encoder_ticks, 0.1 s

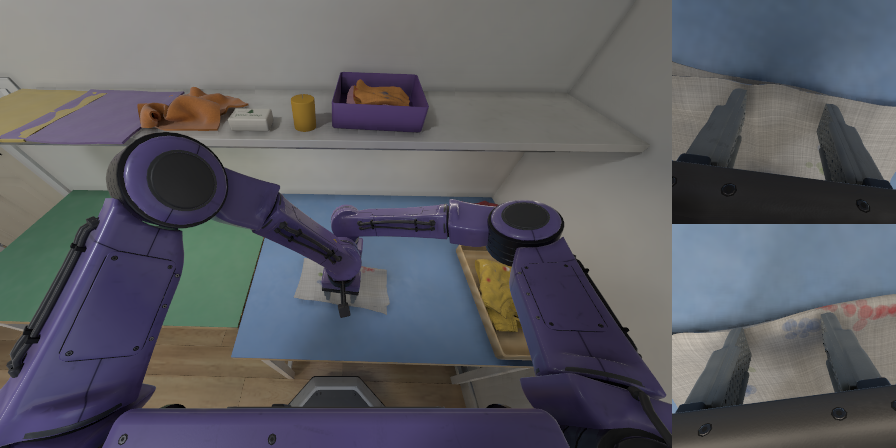R joints 92 17 66 89 -65 -80 -80, 488 -28 27, 0 0 -100, -13 -99 0, 59. L joints 124 -10 38 105 -41 -39 79, 385 -14 28, 0 0 -100, 13 99 0, 60. Torso joints 709. Base. Head 0 50. Camera 127 0 660, 64 0 -77, 0 -100 0
3098,2247,2804,3055,1314,1141,1143,59,3460,1936,2484,3244,1579,1599,2951,60,709,0,0,2048,2048,2617

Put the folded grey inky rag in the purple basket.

3097,2247,2804,3055,1313,1143,1143,59,3459,1935,2483,3244,1577,1601,2952,60,709,0,0,2048,2048,2617
